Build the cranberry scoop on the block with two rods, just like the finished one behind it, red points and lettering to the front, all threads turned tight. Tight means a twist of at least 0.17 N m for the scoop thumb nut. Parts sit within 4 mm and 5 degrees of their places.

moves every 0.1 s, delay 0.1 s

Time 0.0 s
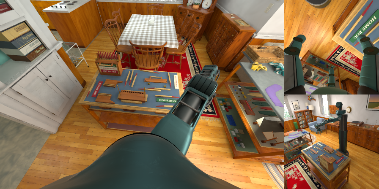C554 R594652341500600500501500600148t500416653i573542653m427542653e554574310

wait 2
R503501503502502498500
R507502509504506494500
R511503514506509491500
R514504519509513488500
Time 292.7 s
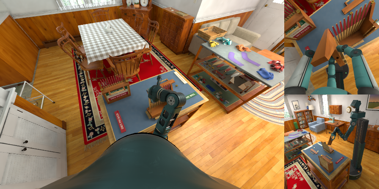C554 R517636346490587548578537449009t500493648i520512654m494504650e516644273

R500499499
R501497497
R502496497
R502497497
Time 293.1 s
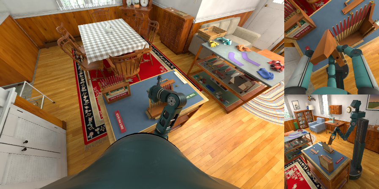C554 R518635345490587549578537450009t500493648i520512654m494504650e517644273

R502497496
R502497496
R502496496
R502496496
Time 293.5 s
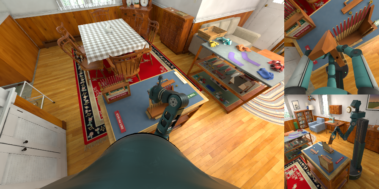C554 R519634343490587549578537450009t500493648i520512654m494504649e518643273

R502497497
R502497497
R501497497
R501497496
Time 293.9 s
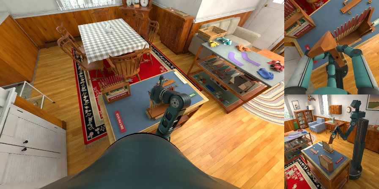C554 R520632341490587548578537450009t500493649i520512654m494504649e519643273

R502497496
R502497496
R502496496
R502496496
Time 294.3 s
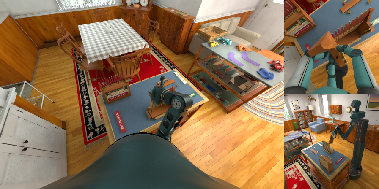C554 R521631339490587548578537450009t500492649i520512654m494504649e520643273

hold
hold
R500499500499500500500
hold
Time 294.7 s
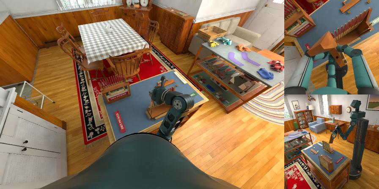C554 R521630339490587548578537449009t500492649i520512654m494504649e521642274

R500500500500500500500
hold
hold
hold
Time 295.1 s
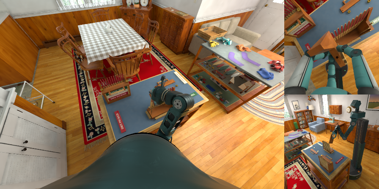C554 R521630339490587548578537449009t500492649i520512654m494504649e521642274

hold
hold
hold
hold
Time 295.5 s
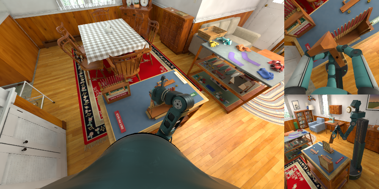C554 R521630339490587548578537449009t500492649i520512654m494504649e521642274

hold
hold
hold
hold
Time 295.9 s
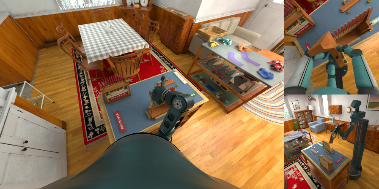C554 R521630339490587548578537449009t500492649i520512654m494504649e521642274

hold
hold
hold
hold
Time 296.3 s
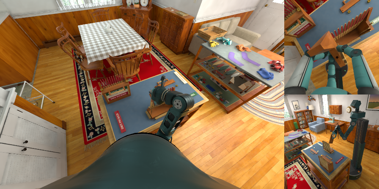C554 R521630339490587548578537449009t500492649i520512654m494504649e521642274

hold
hold
hold
hold
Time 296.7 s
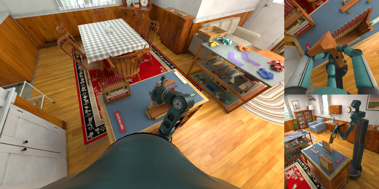C554 R521630339490587548578537449009t500492649i520512654m494504649e521642274

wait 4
R510496498501504498500
R521492497502508495500
R531491498503512492500
R537492501504514490500
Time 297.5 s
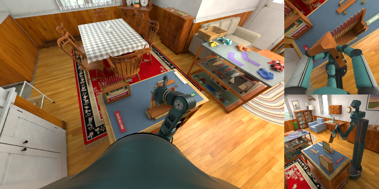C554 R527628338498587550575534444009t500492649i520512654m494504649e523642274

R533494503503513492500
R523496503502510494500
R511498502501505496500
R503499501
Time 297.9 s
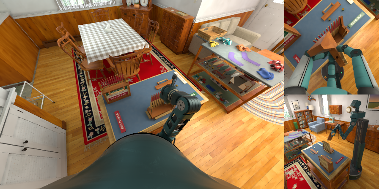C554 R540626339516584552568529433009t500492649i520512654m494504649e524641274

hold
hold
B499500501
B492500510
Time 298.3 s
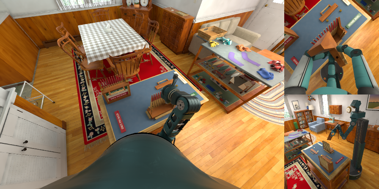C554 R540626339517584552568528433009t500492649i520512654m494504649e524641274

B479500526
B465499544
R497497493 B455498557
B449497564
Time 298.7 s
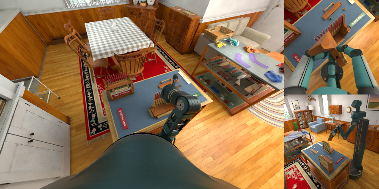C555 R540627339516584551568528433009t500492649i520512654m494504649e522641270

B447497565
R501499500501500500500 B451497559
B460498549
B473499533
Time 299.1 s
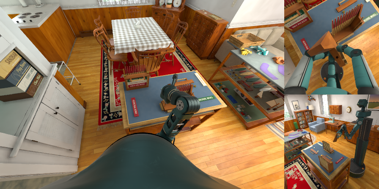C554 R540626340517583553568528433009t500492649i520512654m494504649e523642274

R502502504 B487499516
B497500511
R501502505 B501500523
R500501503 B500499540
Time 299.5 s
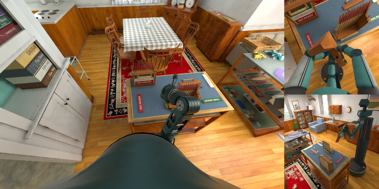C554 R540626340517583553568529433009t500492649i520512654m494504649e523642275

B499499547
R498498497 B499499540
B499500523
hold
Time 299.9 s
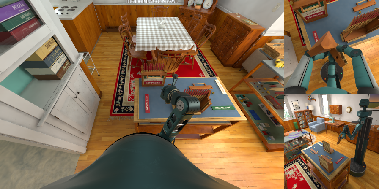C554 R540626340517584552569528433009t500492649i520512654m494504649e524642274

R503500501
hold
hold
hold
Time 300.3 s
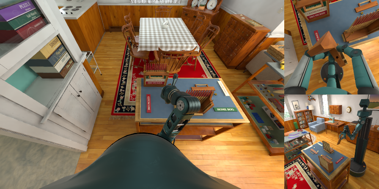C554 R540626339516584552568528433009t500492649i520512654m494504649e523641273

hold
R499499499
hold
hold
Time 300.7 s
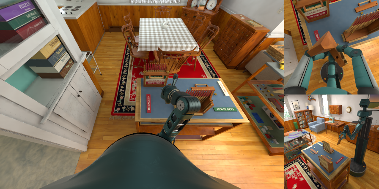C554 R540626339517584552569528433009t500492649i520512654m494504649e524641274

R509501505498501501500
R518502510495503502500
R526502514492504503500
R530503517491504504500
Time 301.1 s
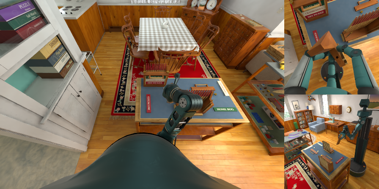C554 R546627342516587547566526430009t500492649i520512654m494504649e528638279

R533503517491505504500
R533503517491505503500
R532502516491505503500
R531501516490505504500
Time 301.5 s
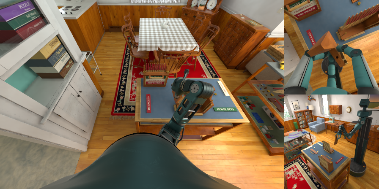C554 R559629349513593533560519422009t500492649i520512654m494504649e537629287

R531501516490505504500
R532502515491505503500
R531502515491505503500
R528503514492505503500
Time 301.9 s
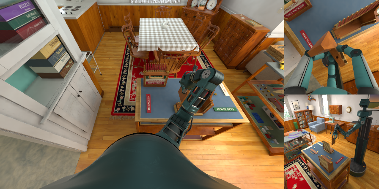C554 R573630356509598518552510415009t500492649i520512654m494504649e545617295

R521508513494503502500
R513513512497502501500
R506513509499501500500
R502510506
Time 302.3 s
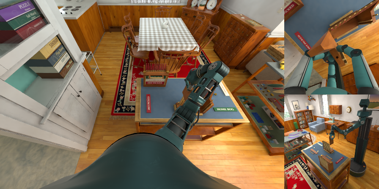C554 R581635361506599509548505413009t500493649i520512654m494504649e548611298

R500504503500500499500
hold
hold
hold
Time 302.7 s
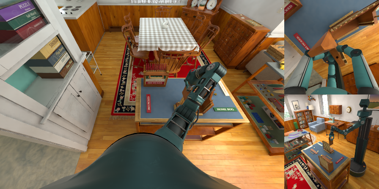C554 R582636362507599509548504413009t500492649i520512654m494504649e548611298

hold
hold
R499503499
R499506499499501500500
R499507499
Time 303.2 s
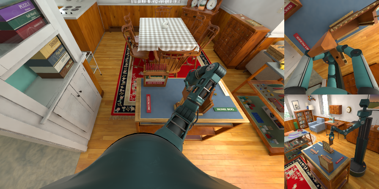C554 R582638362507599508548504412009t500492649i520512654m494504649e547612298

R499506500
R499507500
R499506499
R500503499
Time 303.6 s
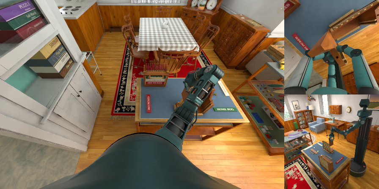C554 R581641362507600507548503412009t500492649i520512654m494504649e547613297

R500500500
hold
hold
R500507500
R500516500
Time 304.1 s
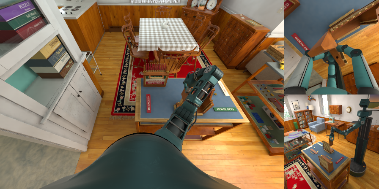C554 R581642362507599508547504412009t500492649i520512654m494504649e546614297

R500525500
R500530500
R500533500500499499500
R500534500
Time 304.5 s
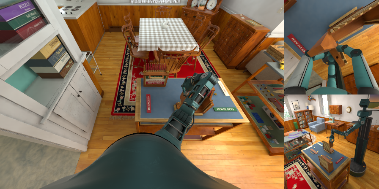C554 R581655362507599507548503412009t500492649i520512654m494504649e544618295

R499535500
R499535499
R500533500
R500531500
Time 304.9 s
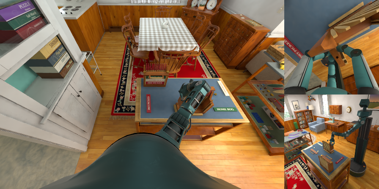C554 R581670362507599507548503412009t500492649i520512654m494504649e543621293

R500525499
R500517500
R500508500
hold
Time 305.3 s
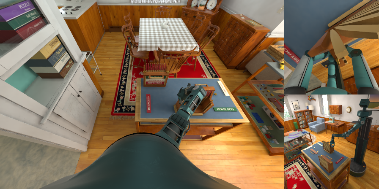C554 R581678362507599508548503412009t500493649i520512654m494504649e542622292

hold
Rt500503497i479488488m509495493
R500501500t500494501i488493494m499501499
Rt500484503i499500497m487507502
Rt500481505i503502499m483510504
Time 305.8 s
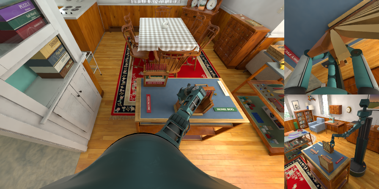C554 R581678362508599508548503412016t500486650i520512653m491505649e542622292

Rt500484503i504502499m483510503
Rt500493501i504502500m491505502
Rt500499500i502501500
Rm501500500
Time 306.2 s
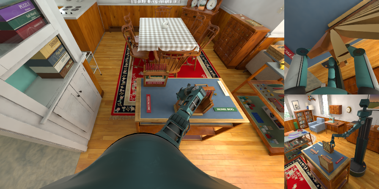C554 R581679362507599508548503412040t500472652i524514652m475514653e542622292

hold
hold
R500495500i499500500
R499486499
R498474498t500494500i505503500m495503500
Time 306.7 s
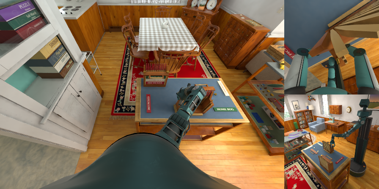C554 R581676362507599508548503412038t500473652i524514652m476514652e542622292

R497464497500499500500t500488500i510506500m490506500
R498458496501492497500t500484500i514508500m486508500
R500456495502483492500t500483500i515509500m484509500
R501461499503476487500t500483500i516509500m484509500
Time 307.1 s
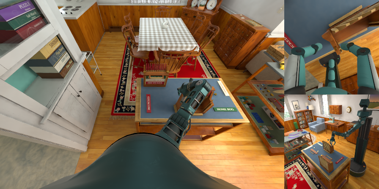C554 R581659360512599511559502419069t500456653i537521652m463521653e542622292

R501469505504473485500t500482500i516509500m484509500
R499477513504472485500t500482500i516509500m484509500
R496483520504473485500t500484500i516509500m484509500
R492486524504473484500t500482500i516509500m484509500
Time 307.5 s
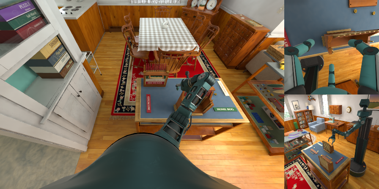C554 R581648366527593526585489449114t500434653i556532653m444532653e542619296

R490488526504473483500t500482500i516509500m484509500
R487490527503473483500t500490500i512507499m488507499
R486492527502474483500t500494499
R485495526502474483500t500496500i502501500
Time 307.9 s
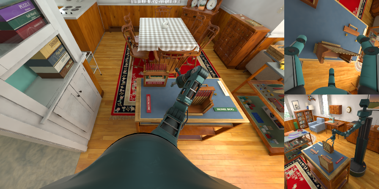C554 R576643378536583543593467485148t500418653i573542652m428542653e538617301

R484498525502474483500t500498500
R484501522501473483500
R483504519500473483500t500501500
R483507516499472484500
